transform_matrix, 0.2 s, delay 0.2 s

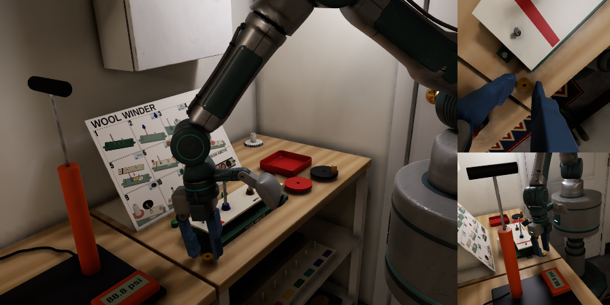R 379 432 29, -10 -6 -99, -84 -53 11, 34. Base. Camera -129 870 517, 66 -65 -37, -71 -70 -6
matrix: 0.537 -0.838 -0.099 0.379 -0.843 -0.534 -0.059 0.432 -0.003 0.115 -0.993 0.029; gripper: 0.034
base: 0.000 0.000 0.000

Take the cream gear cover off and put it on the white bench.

matrix: 0.461 -0.879 -0.122 0.356 -0.887 -0.458 -0.058 0.388 -0.004 0.135 -0.991 0.086; gripper: 0.088
